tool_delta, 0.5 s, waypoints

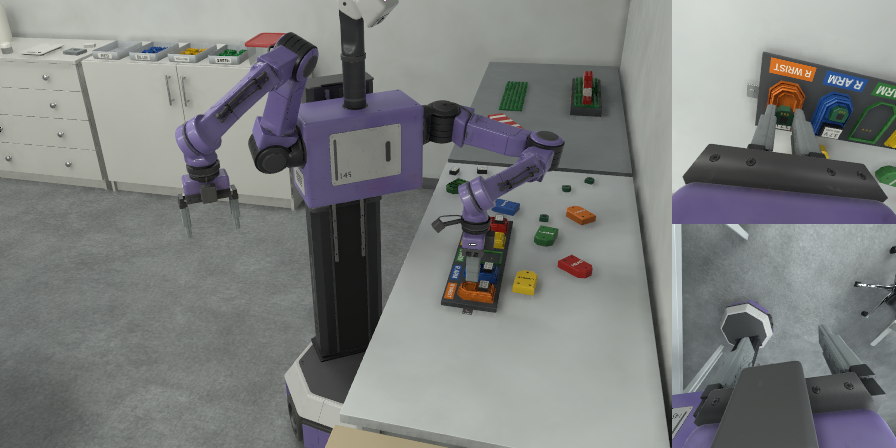R -307 709 1304, 0 100 0, -95 0 -30, 94. L 290 920 1396, 0 100 -1, 28 0 96, 25. Base. Camera 1778, -2 48 88, 100 5 0

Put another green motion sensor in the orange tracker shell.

R500500500 L507503513500500503475 B500500500
